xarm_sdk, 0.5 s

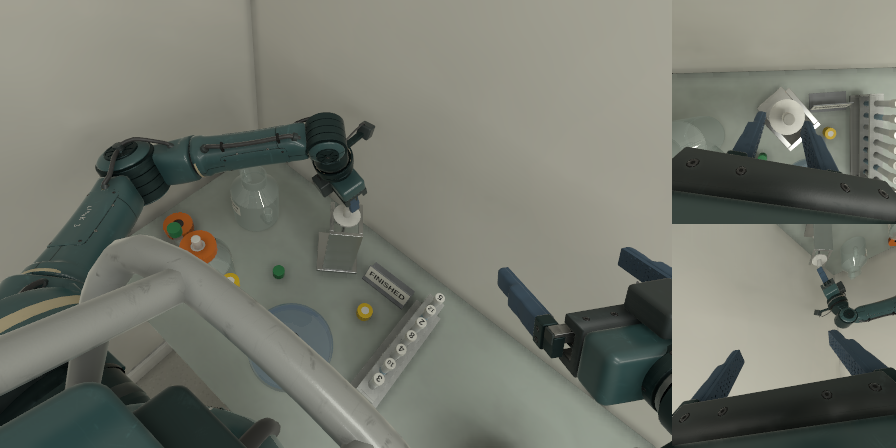R 414 -152 549, 68 52 -52, -68 70 -20, 110. L 571 164 234, 32 -12 -94, -34 -94 1, 46. Base. Camera 134 -33 846, 50 24 -83, 58 -81 12
right.set_servo_cartesian([414.4, -152.2, 548.8, -159.4, 56.2, -118.6])
right.set_gripper_position(850)
left.set_servo_cartesian([570.9, 163.7, 234.0, 179.7, -20.2, -19.9])
left.set_gripper_position(359)
base.move(0.0, 0.0, 0.0)

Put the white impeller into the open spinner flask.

left.set_servo_cartesian([573.1, 153.4, 198.1, 179.7, -20.3, -19.8])
